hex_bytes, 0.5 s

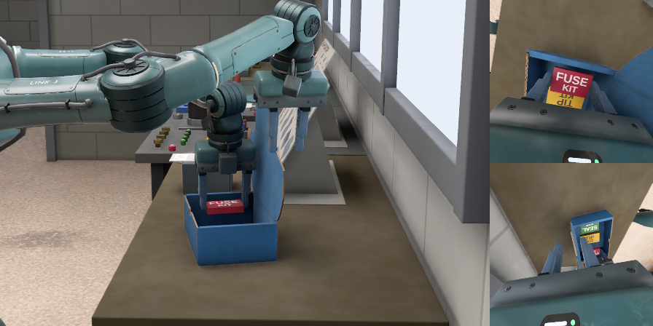R 67 282 1311, -5 97 22, -98 -1 -18, 34. L -41 441 1518, -3 99 17, 98 0 18, 70. Base. Camera 1305, 0 23 97, 100 0 0

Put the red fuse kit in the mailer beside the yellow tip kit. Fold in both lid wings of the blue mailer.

800800800800800800B0B7A97D99DC8058047E45EF800800800
